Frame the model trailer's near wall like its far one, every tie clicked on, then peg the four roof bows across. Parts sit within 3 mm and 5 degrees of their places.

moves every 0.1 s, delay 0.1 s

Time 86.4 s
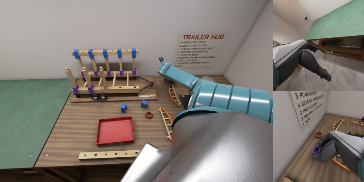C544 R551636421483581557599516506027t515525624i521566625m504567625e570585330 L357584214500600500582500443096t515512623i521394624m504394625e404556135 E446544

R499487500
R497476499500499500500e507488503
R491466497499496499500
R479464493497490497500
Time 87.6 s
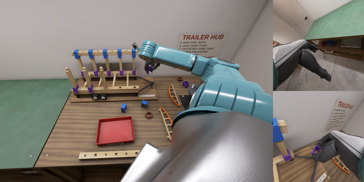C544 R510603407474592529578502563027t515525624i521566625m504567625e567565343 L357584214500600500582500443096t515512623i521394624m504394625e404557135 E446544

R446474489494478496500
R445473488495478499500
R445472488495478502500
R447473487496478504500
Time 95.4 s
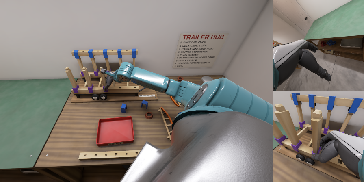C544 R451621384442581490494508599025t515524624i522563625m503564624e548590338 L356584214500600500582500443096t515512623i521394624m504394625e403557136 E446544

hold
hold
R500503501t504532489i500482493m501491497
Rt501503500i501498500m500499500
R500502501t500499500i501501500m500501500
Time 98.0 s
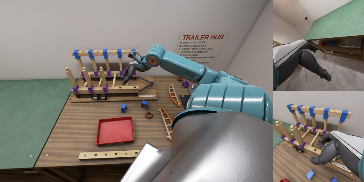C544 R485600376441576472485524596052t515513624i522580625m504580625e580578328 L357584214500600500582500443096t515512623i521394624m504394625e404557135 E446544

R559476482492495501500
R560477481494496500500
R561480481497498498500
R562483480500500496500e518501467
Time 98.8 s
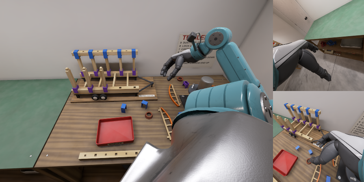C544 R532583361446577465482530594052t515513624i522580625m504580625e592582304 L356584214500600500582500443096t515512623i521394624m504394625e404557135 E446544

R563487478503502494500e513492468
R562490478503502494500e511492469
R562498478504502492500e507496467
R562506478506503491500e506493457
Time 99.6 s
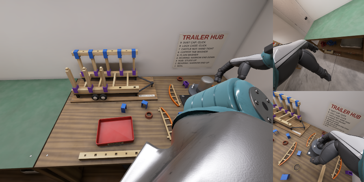C544 R585582344463591483496517599052t515513624i522580625m504580625e598579273 L357584214500600500582500443096t515512623i521394624m504394625e404557135 E446544

R558519477507503489500e490509479
R556522477507502489500e489511484
R550530479505501490500e488513486
R545539480503500490500
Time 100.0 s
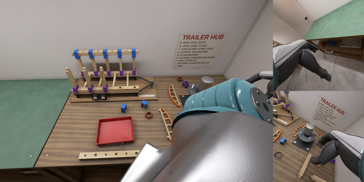C544 R613592333478598496502505600052t515513624i522580625m504580625e593584261 L356584214500600500582500443096t515512623i521394624m504394625e404557135 E446544

R540546481502498490500
R537550482502497490500
R535551483501496491500
R533550484501497492500
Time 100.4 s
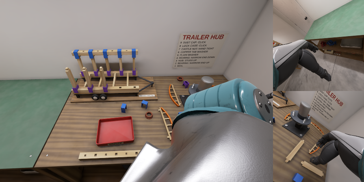C544 R629609326490599499501501600052t515513624i522580625m504580625e589588258 L357584214500600500582500443096t515512623i521394624m504394625e404556135 E446544

R525545487501498493500
R516539492500498495500
R508527496
R502516499
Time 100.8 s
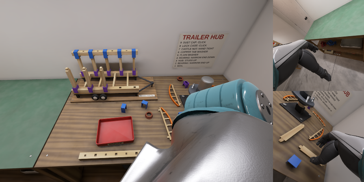C544 R641630321499600500496500600052t515513624i522580625m504580625e587591259 L357584214500600500582500443096t515512623i521394624m504394625e404556135 E446544

R500507501
hold
hold
hold
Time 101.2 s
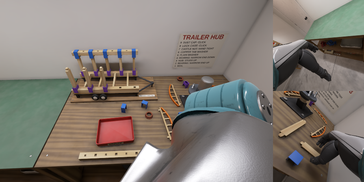C544 R641633321500600500496500600052t515513624i522580625m504580625e587592259 L357584214500600500582500443096t515512623i521394624m504394625e404556135 E446544

hold
R498504501t500505500i499495500m500495500
R497508503501501500500
R497514504t500505500i500495500m500495500
R498517503t500504500i500495500m500495500
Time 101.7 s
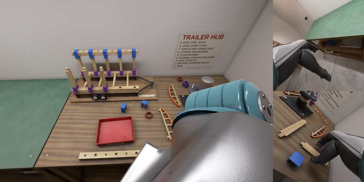C544 R641635322500600500497500600044t515517624i521576625m504576625e586593259 L357584214500600500582500443096t515512623i521394624m504394625e404556135 E446544

R499516502t500504500i500495500m500495500
R500511501t500504500i500495500m500495500
R500506500t500504500i500495500m500495500
Rt500504500i500495500m500495500
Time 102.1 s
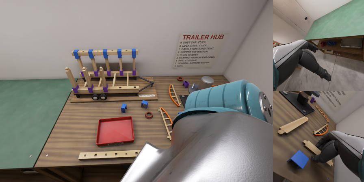C544 R640641322500600500497500600034t515521624i521570625m504570625e584595261 L357584214500600500582500443096t515512623i521394624m504394625e404556135 E446544

Rt500504500i500495500m500495500
Rt500505500i500495500m500495500
Rt500505500i500495500m500495500
Rt500506500i500495500m500495500
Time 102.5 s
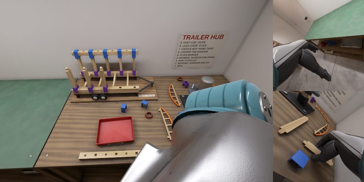C544 R640641322500600500497500600025t515524625i521564625m504564625e585595261 L357584214500600500582500443096t515512623i521394624m504394625e404557135 E446544

Rt500503500i500495500m500495500
Rt500506498i500497499m500499499
Rt501514496i500493497m500498498
Rt502522493i499489495m500496497
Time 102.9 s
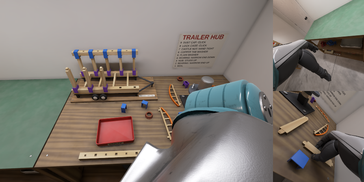C544 R640641322500600500497500600022t515524625i521561626m504562625e585595261 L357584214500600500582500443096t515512623i521394624m504394625e404556135 E446544

Rt502523493i499487495m500494497
hold
R500500501t502521494
R500494501e499501501
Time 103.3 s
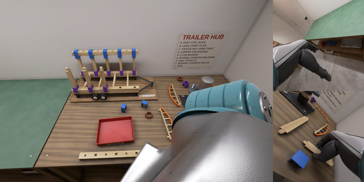C544 R640641322500600500497500600020t515527624i521561625m504562625e584595261 L357584214500600500582500443096t515512623i521394624m504394625e404556135 E446544

R499486501e500499499
R495475500500501501500e502496495
R489466500500500503500e502494492
R474465503500500507500
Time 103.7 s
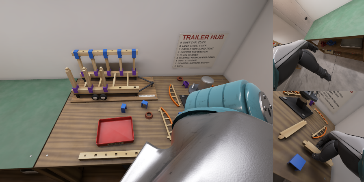C544 R638633323499600500498500600020t515527624i521561625m504562625e585594260 L357584214500600500582500443096t515512623i521394624m504394625e404556135 E446544

R460469505499500512500
R449473506499500515500
R443474507500500517500
R441476508500499518500
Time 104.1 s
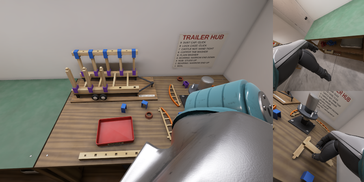C544 R617619325479598500498500600020t515527624i521561625m504562625e582595255 L357584214500600500582500443096t515512623i521394624m504394625e404557135 E446544

R441478510500499518500
R440480513499500518500e488513505
R440482516499500518500e487515509
R440483517500500518500e487515511
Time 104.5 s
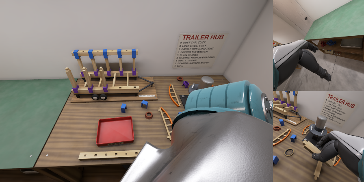C544 R591610330456590498497501600020t515527624i521561625m504562625e577600256 L357584214500600500582500443096t515512623i521394624m504394625e404557135 E446544

R440483518500499518500e486515512
R440483518500499518500e485515513
R441484519500500518500e484516515
R442487521499500517500e482517517
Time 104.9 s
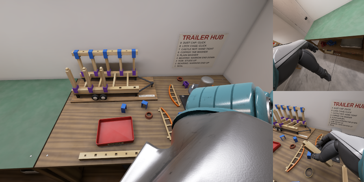C544 R564602337434575498497500600020t515527624i521561625m504562625e571606262 L357584214500600500582500443096t515512623i521394624m504394625e404557135 E446544

R442488524499500517500e479517520
R442490527500500517500e475517523
R443492528500500517500e472517524
R443493529500500516500e469516524
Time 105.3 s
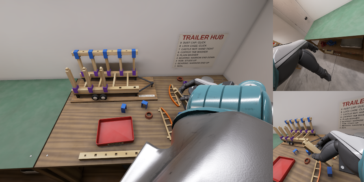C544 R539597348418557496496501600020t515527624i521561625m504562625e561614271 L356584214500600500582500443096t515512623i521394624m504394625e404557135 E446544

R443493529500500516500e466514523
R443494529500500516500e462512522
R443495530500500516500e458510521
R443496532500500516500e456507520
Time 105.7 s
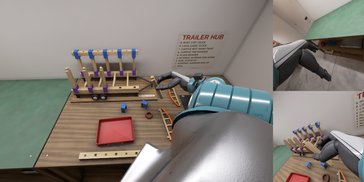C544 R517594358408539495495501600020t515527624i521561625m504562625e549618279 L357584214500600500582500443096t515512623i521394624m504394625e404557135 E446544

R444498534500501515500e456504519
R445500535499501515500e456501519
R445501536499500515500e464498518
R447503535500500514500e482497516
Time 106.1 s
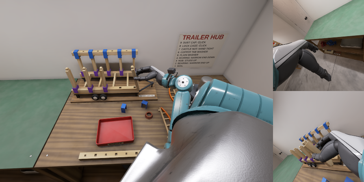C544 R492592373402517495495501600020t515527624i521561625m504562625e531620287 L357584214500600500582500443096t515512623i521394624m504394625e404557135 E446544

R453506532500501512500e496498514
R467512523500501508500e503499509
R481516514500501505500e507499504
R492516506e509500499
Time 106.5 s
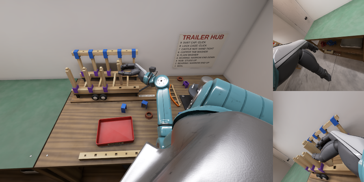C544 R475594384400501494494500600020t515527624i521561625m504562625e527619294 L357584214500600500582500443096t515512623i521394624m504394625e404557135 E446544

R498512502e508501498
R500507500e505501498
R501503500
hold
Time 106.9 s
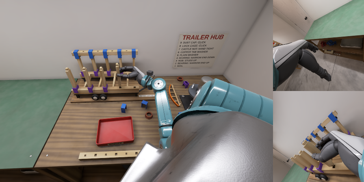C544 R473598385400500495495500600020t515527624i521561625m504562625e530619294 L357584214500600500582500443096t515512623i521394624m504394625e404557135 E446544

hold
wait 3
R500501500499501501500
R500503500499501502500e504500498
R500504500e508500498
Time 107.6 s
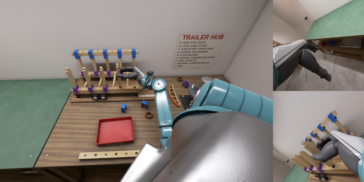C544 R473598385400499496496501600020t515527624i521561625m504562625e530619293 L357584214500600500582500443096t515512623i521394624m504394625e404557135 E446544

R500505500e509500499
R500505500e508500499
R500506500e509500499
R500506500e509500499
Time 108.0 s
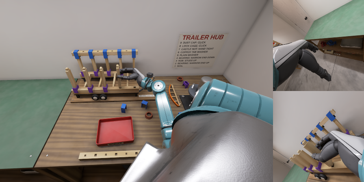C544 R473600385400499496496501600020t515527624i521561625m504562625e533619293 L356585214500600500582500443096t515512623i521394624m504394625e404557135 E446544

R500506500e508500500
R500505500e508500500
R500506500e508500500
R500505500e506499500
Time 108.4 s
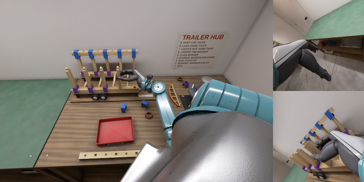C544 R474603385400499496496501600020t515527624i521561625m504562625e538619293 L357584214500600500582500443096t515512623i521394624m504394625e404557135 E446544

Rt501520494m500494498e503499499
hold
R500500500500500500500
hold
hold
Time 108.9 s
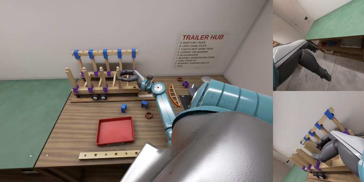C544 R473603385400498496496500600020t515527624i521561625m504562625e538619293 L356585214500600500582500443096t515512623i521394624m504394625e404557135 E446544

L500499500
hold
hold
R500500500499500500500t500517495i500488496m500495498
R500499500t500507498i500495498m500498499e507499501
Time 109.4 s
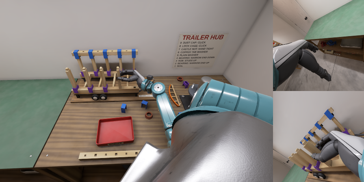C544 R473603385400498496496500600020t515527624i521561625m504562625e538619293 L356584214500600500582500443096t515512623i521394624m504394625e404557135 E446544

Rt500499500i500501500m500501500e508499501
hold
Rt500499500i500502500m500502500
R502500500t500498500i500502500m500502500
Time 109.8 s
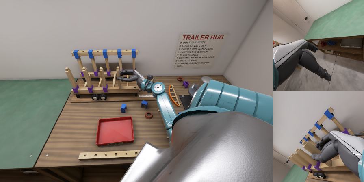C544 R473603385400498496496501600023t515525624i521563625m504563625e540618294 L356584214500600500582500443096t515512623i521394624m504394625e403557135 E446544

R509500501t500496500i500505500m500505500e512498500
R518500501t500491500i500512500m500511500e523496501
R522500501t500494500m500510500e527495501
R521500500m500507500e520496499
